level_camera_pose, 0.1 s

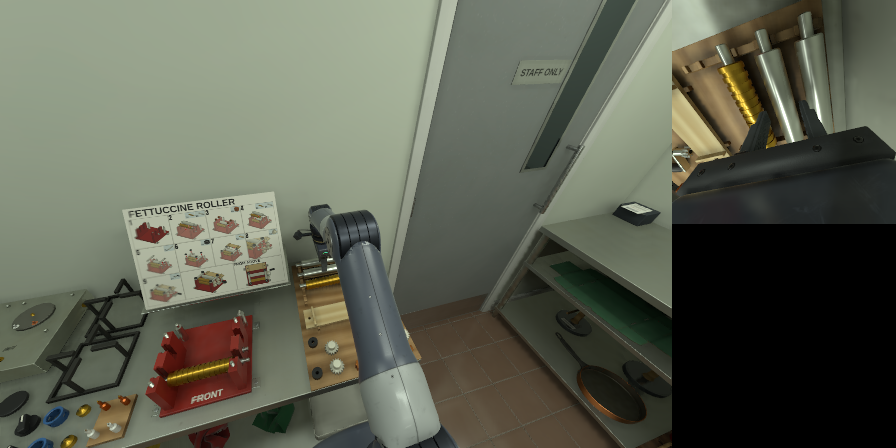R -50 676 662, 0 100 0, -26 0 97, 44. Base. Camera 749, 0 59 81, 100 0 0
R487669416500600500474500597044 B500500500

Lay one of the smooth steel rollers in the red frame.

R487673415500600500474500597044
